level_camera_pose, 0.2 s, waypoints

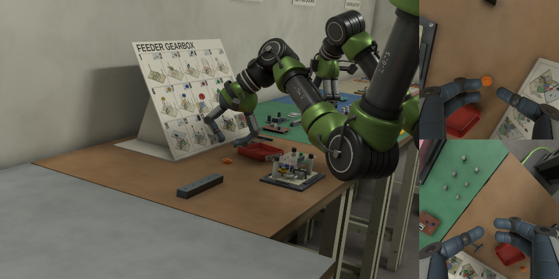R 326 274 1502, 0 100 0, 25 0 -97, 15, tips 0 -16 130, 12 15 131, -12 15 130. L 76 342 1304, -11 99 2, -97 -11 22, 22, tips 0 20 129, 12 -19 130, -12 -19 131. Base. Camera 391, 2 25 97, 100 -9 0
R582568625500600500525500403015t500500500i500500500m500500500 L519586576489599502403489522022t500500500i500500500m500500500 B500500500

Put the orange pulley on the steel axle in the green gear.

Li500499500
